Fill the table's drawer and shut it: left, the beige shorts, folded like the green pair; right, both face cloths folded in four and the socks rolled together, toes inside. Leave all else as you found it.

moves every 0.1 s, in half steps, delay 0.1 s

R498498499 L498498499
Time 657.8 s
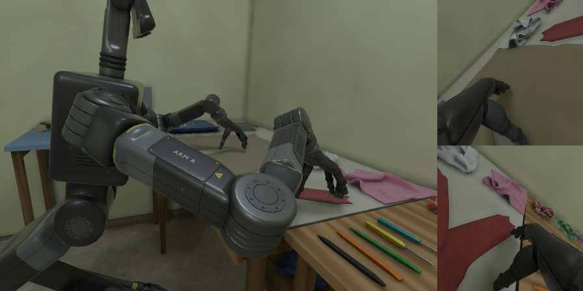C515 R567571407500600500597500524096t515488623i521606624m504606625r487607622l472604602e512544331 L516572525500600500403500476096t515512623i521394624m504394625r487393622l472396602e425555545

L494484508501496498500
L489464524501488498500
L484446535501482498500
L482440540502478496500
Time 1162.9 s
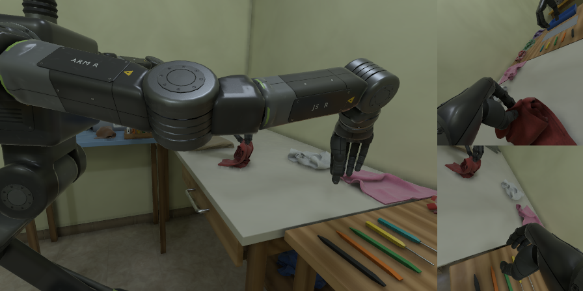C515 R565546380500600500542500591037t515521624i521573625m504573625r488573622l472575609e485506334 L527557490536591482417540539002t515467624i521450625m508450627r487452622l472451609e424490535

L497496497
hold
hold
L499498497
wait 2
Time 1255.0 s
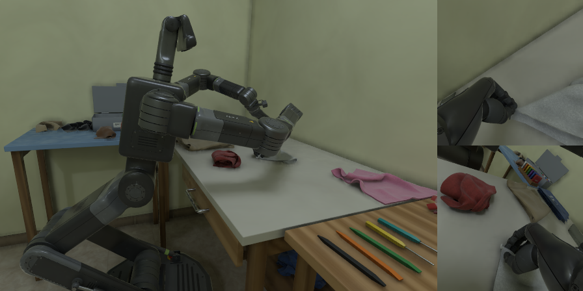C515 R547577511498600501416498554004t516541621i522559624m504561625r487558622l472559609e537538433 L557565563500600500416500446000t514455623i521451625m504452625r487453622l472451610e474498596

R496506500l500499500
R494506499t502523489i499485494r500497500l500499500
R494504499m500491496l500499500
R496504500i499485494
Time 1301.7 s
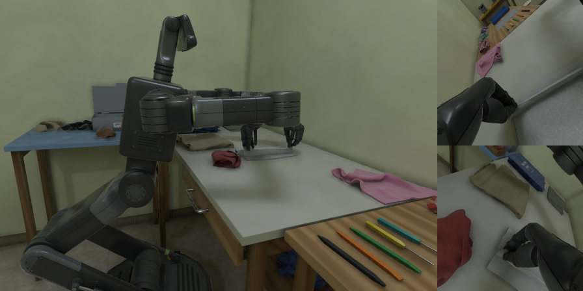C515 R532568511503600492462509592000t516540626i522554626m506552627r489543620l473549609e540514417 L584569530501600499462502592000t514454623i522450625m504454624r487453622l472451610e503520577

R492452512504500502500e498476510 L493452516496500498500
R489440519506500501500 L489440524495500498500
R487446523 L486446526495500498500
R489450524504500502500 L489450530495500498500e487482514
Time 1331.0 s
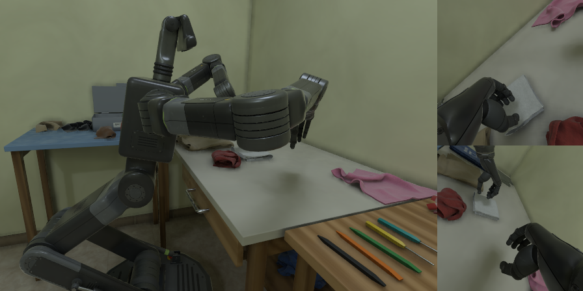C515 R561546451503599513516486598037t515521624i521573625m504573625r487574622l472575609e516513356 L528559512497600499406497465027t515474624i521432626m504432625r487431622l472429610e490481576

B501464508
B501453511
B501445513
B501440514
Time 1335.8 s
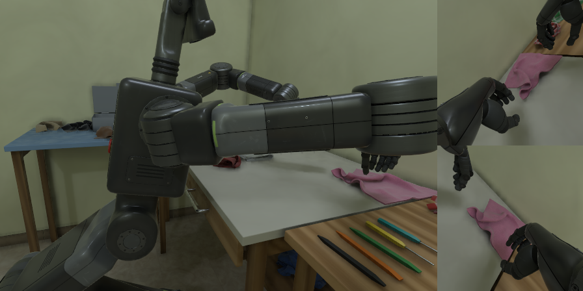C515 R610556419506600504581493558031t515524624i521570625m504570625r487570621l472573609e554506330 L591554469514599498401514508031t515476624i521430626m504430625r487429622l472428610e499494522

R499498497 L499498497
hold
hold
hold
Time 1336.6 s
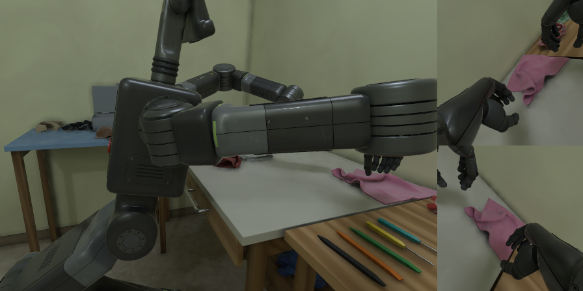C515 R613557419505600503582494558031t515524624i521570625m504570625r487570621l472573609e555507332 L599555470518598499402518507024t516471624i521434625m504432625r487434622l472432610e503495519

R520508505499500502500 L565504507499496488500t501486496i500508498m500505499
R520508505499500502500e507502523 L563504507500496487500t500499500i500501500m500501500
R519510506499500502500 L560504508500496487500t500494499i500503500m500502500
R520512505 L559506505500498489500t499508502i500496501m500499501
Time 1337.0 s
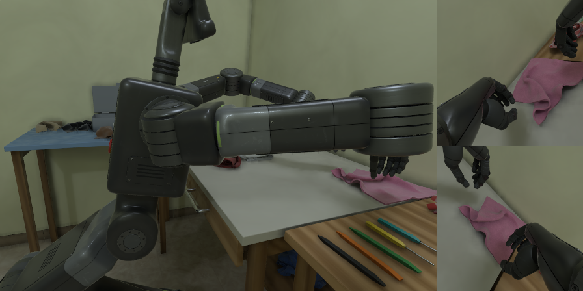C515 R617559420503600503581496558031t515524624i521570625m504570625r487570621l472573609e556508335 L613556472525597499403525504014t516465623i521438625m504435625r487434622l472432610e509499514

R520516505499500502500 L560508508500498489500e534524463
R523514504 L561512506500496491500
R523516504 L562516508499496493500
R522518505498500499500 L562520508501498494500
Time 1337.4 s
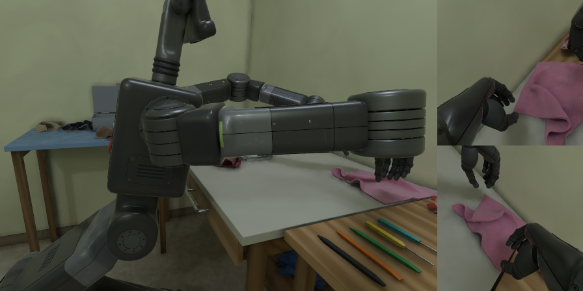C515 R622563421502600502582497558031t515524624i521570625m504570625r487570621l472573609e558510339 L626559473530595499405530502021t515471624i521435625m504435625r487434622l472432610e516504507

R520520505 L558524507501498492500
R518518504500500500500 L550526505500496491500
R514520504499500502500 L540524505499496493500
R510518502 L527524503501498494500
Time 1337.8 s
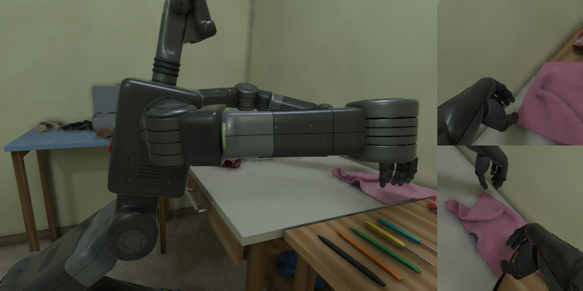C515 R627567422501600502582498558031t515524624i521570625m504570625r487570621l472573609e559513343 L638564475535594500406535500021t515471624i521435625m504434625r487434622l472432610e523513497

R504518502 L515522500
R500518500 L507522499
R499516502 L503520499
R499516502 L502522501
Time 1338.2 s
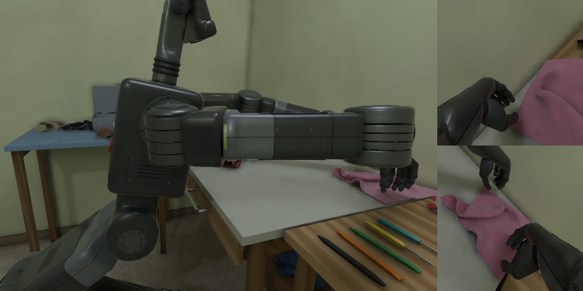C515 R628572422501600501582499558031t515524624i521570625m504570625r487570621l472573609e559516345 L642569475536593500407536500021t515471624i521435625m504434625r487434622l472432610e526520491

R499516502 L500518500
R498516499 L498518499
hold
L496502498
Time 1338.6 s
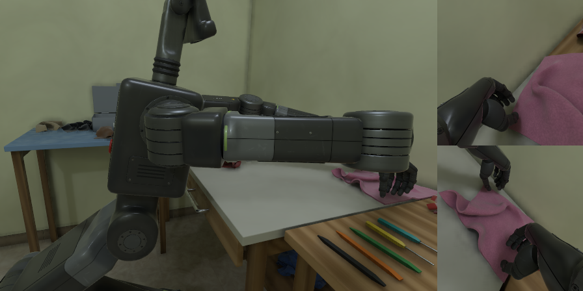C515 R628575422501600501582499558031t515524624i521570625m504570625r487570621l472573609e559518346 L643574475537593500407537500021t515471624i521435625m504434625r487434622l472432610e526524489

L494498499
hold
hold
hold
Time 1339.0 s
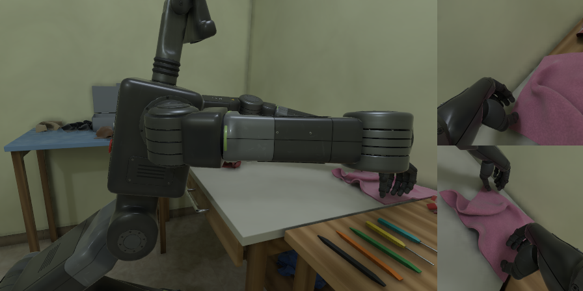C515 R628575422501600501582498558031t515524624i521570625m504570625r487570621l472573609e559518346 L643574475537593500407537500021t515471624i521435625m504434625r487434622l472432610e526524489

hold
L494496499
L492494499
hold
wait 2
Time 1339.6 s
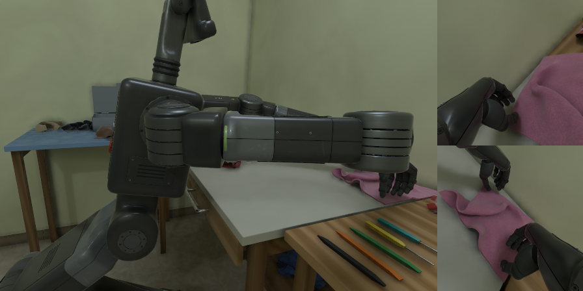C515 R628575422501600501582498558031t515524624i521570625m504570625r487570621l472573609e559518346 L643574475537593500407537500021t515471624i521435625m504434625r487434622l472432610e526523489

L495498502
R497502501 L496502500
R497504501 L496508500
R496506500 L495510498
R496504500 L494510499
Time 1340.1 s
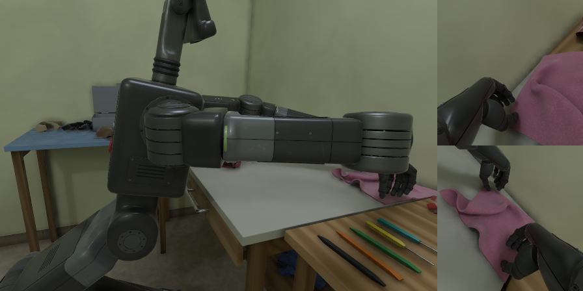C515 R628576422501600501582498558031t515524624i521570625m504570625r487570621l472573609e559518346 L643575475537593500407537500021t515471624i521435625m504434625r487434622l472432610e526524489

R497504501 L494508499
L494508499
R497502501 Lt500502501
Lt500503501
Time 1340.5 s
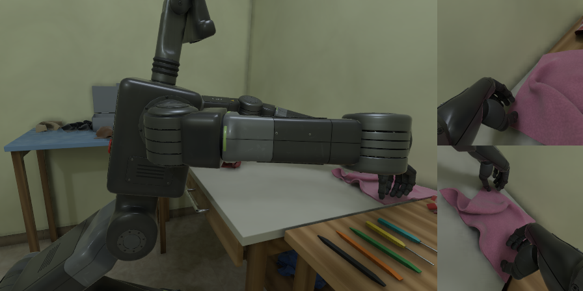C515 R628577423501600501582498558031t515524624i521570625m504570625r487570621l472573609e559519346 L643576475537593500407537500019t515469623i521435625m504434625r487434622l472432610e526525489

R498504499t500500501 Lt501504501
Rm500500501 Lt501505501
R498504499
L498504499t501506502
Lt501507502
hold
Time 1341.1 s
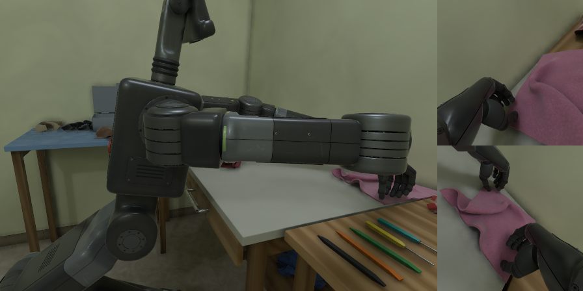C515 R628577423501600501582498558031t515524625i521570625m504570626r487570621l472573609e559519346 L643576475537593500407537500020t515469624i521435625m504434625r487434622l472432610e526525489

Lt501507501
Lt501508501
Rt500503500i500498500m500497500r500497500l500497500
Rt500506500i500495500m500495500r500495500l500495500 Lt501508502
Rm500494500r500495500l500495500 Lt501509502
Rt500506500i500495500m500495500r500495500l500495500
Rt500506500i500495500m500495500r500495500l500495500
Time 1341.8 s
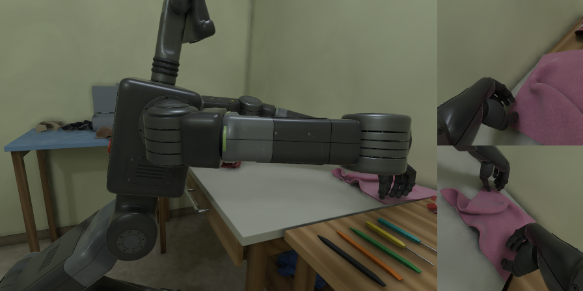C515 R628577423501600501582498558023t515527625i521566625m504565625r487566621l472568609e560519346 L643576475537593500407537500020t515470624i521435625m504434625r487434622l472432610e526525489

R498504499t500506500i500495500m500495500r500495500l500494500
Rt500506499i500495500m500495500r500495500l500494500 Lt501510502
Rt500507499i500495500m500495500r500495500l500494500
Ri500495500m500495500r500495500l500494500 Lt501510501
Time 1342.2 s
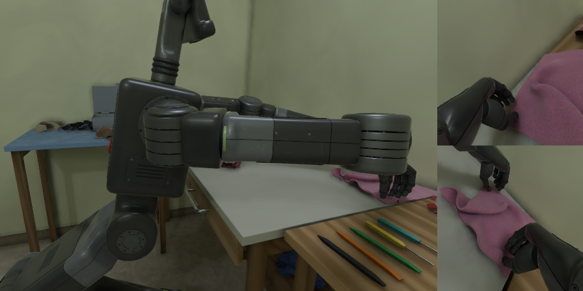C515 R628577423501600501582498558012t515533625i521560625m504559625r487560622l472561609e560519346 L643576475537593500407537500021t515470624i521435625m504434625r487434622l472432610e526525489

Rt500505500i500494500m500495500r500495500l501494500 Lt501510501
Rt500506500i500494500m500494500r500495500l501494500
Rt501507499i500493499m500494499r500495500l500494500 Lt501510501
Rt501503499i500492498m500494499r500495500
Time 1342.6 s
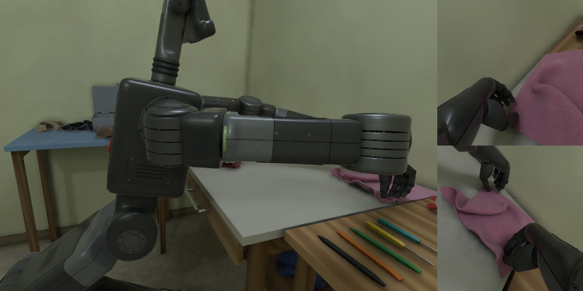C515 R628577423501600501581498558005t514535625i521556626m504554626r487553622l472553610e560519346 L643576475537593500407537500021t515471624i521435625m504434625r487434622l472432610e526525489

Rt501505498r500495500
Rt502517495i499492497m500496498 Lt501510502
Rt504529488i498487494m501494496
Rt505537483i498483492m501492495
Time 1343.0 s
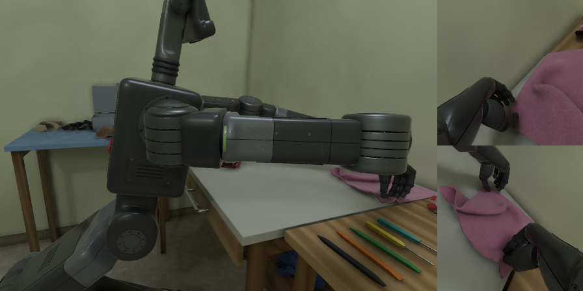C515 R628577423501600501581498558000t514536625i522551626m504551626r487547622l472549610e560519346 L643576475537593500407537500022t515472624i521435625m504434625r487434622l472432610e526525489

Rt505534483
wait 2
Lt501509502
Rm501488494
hold
Lt500509501
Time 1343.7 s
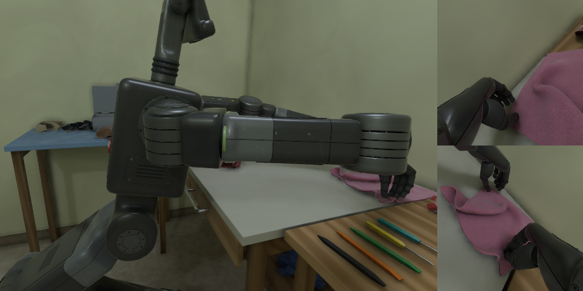C515 R628577423501600501581498558000t514541624i520548624m503554626r487547622l472549610e559519346 L643576475537593500407537500022t515472625i521435625m504434625r487434622l472432610e526525489

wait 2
R490500498 L493508501t500508501
R482498496 L489508504
R476496496 L487508505
R473494497 L486506507t500509501
R473492497 L486506507
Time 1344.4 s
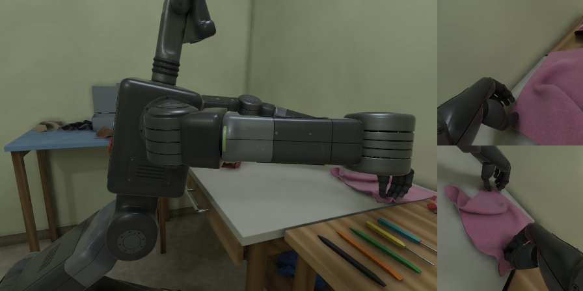C515 R626576422501600501582498558000t514542624i520548624m503554626r487547622l472549610e559518344 L642576475537593500407537500022t516471624i521435625m504434625r487434622l472432610e526524491

R476494496 L486506507
R475496497 L486506507
R473496497 L486506507
R473496497 L487506505t499508501
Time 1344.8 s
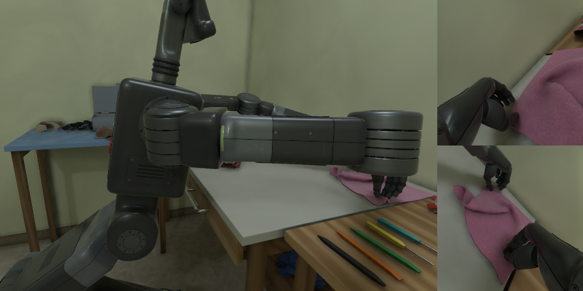C515 R621576421501600501582498558000t514542624i520548624m503554626r487547622l472549610e558517340 L640576476537593500407537500022t516472624i521435625m504434625r487434622l472432610e525523494

R473498497 L486506507t498508501
R476498496e496492489 L486508507
R473498497 L486508507
R473496497 L486508507
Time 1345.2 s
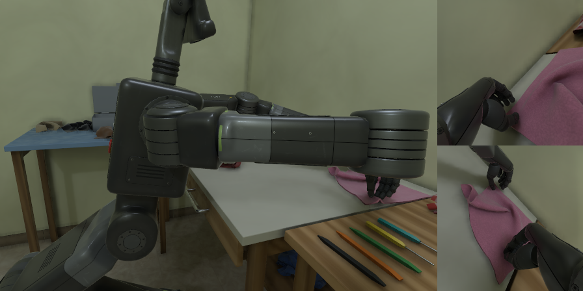C515 R615576420501600501582498558000t514542624i520548624m503554626r487547622l472549610e558516336 L638576477537593500407537500023t516472624i521435625m504434625r487434622l472432610e523522497

R471500496 L486508507
R473498497 L485506509
R473498497 L486506507500500500500t498507501
R471498496 L485508509
